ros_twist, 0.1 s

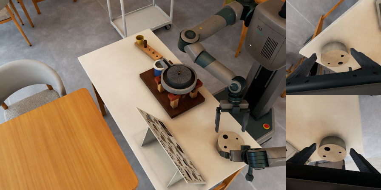R 505 245 80, 24 40 -89, -86 50 0, 127. L 570 360 78, -23 -40 -89, 87 -50 0, 128. Base. Camera 1174 585 1258, -27 -53 -81, -87 49 -4

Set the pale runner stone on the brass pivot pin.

right_twist: {linear: {x: 0.017, y: 0.038, z: -0.087}, angular: {x: 0.00, y: 0.00, z: 0.00}}
right_gripper: {position: 0.127}
left_twist: {linear: {x: -0.019, y: -0.046, z: -0.083}, angular: {x: 0.05, y: -0.05, z: 0.08}}
left_gripper: {position: 0.128}
cmd_vel: {linear: {x: 0.000, y: 0.000}, angular: {z: 0.00}}
